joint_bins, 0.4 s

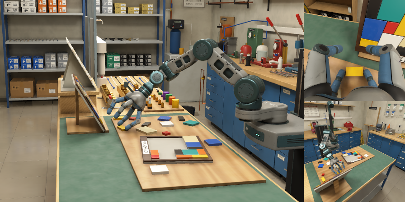R joints -22 65 45 86 -41 13 100, 756 -149 64, 72 19 -66, -27 -80 -53, 94, tips 0 -57 157, 57 0 158, 0 56 157, -57 0 157. Torso joints 577. Base. Camera 1061 1698 563, -24 -95 -22, -97 24 1

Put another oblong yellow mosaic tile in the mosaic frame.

129 127 133 128 129 124 125 134 128 133 128 124 128 128 128 124 128 132 128 128 128 128 128 128
